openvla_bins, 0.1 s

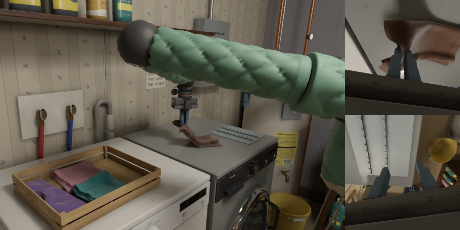R 404 -63 1409, -4 97 26, 44 -21 87, 51. L 52 37 1187, -3 97 26, 93 -6 36, 8. Base. Camera 449, 4 -97 -26

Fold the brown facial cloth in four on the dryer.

128 128 128 128 128 128 117 129 122 119 129 121 127 15 128 128 128
